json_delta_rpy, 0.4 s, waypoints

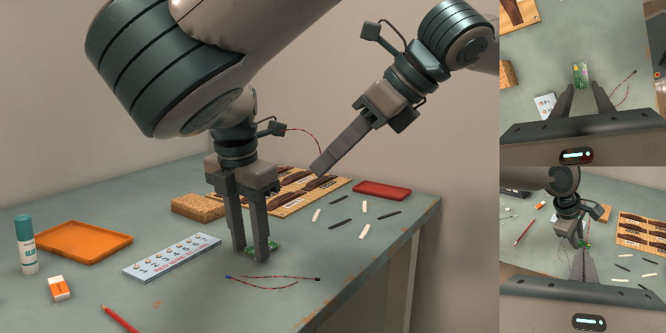R 446 312 974, 45 48 -75, 70 -71 -3, 2. L 511 409 817, 9 -14 -99, -88 -47 -1, 46. Camera -168 605 1167, 92 -27 -28, -28 -96 -1

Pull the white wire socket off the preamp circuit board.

{"right": {"position": {"x": 0.1, "y": -0.2, "z": 0.1}, "rotation": {"roll": 0.1, "pitch": -0.1, "yaw": 0.0}, "grip": 0.00}, "left": {"position": {"x": 31.7, "y": 89.3, "z": 25.9}, "rotation": {"roll": 5.7, "pitch": 3.6, "yaw": 5.6}, "grip": 0.11}}
